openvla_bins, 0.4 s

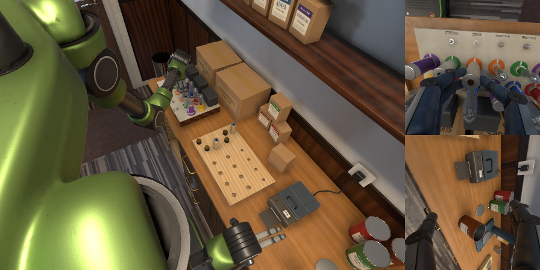R 192 353 715, 65 23 72, 67 -62 -41, 126, tips 0 -75 146, 12 74 147, -12 74 147. L -122 -266 1256, 5 63 77, -43 -69 59, 20, tips 0 19 144, 12 -19 146, -12 -18 146. Base. Camera 996, -2 -59 -81

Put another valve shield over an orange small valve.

128 128 128 128 128 128 255 128 128 128 128 128 128 128 128 128 128 128 129 128 128 128 11 128 128 128 128 128 127 128 128 127 128 128 128
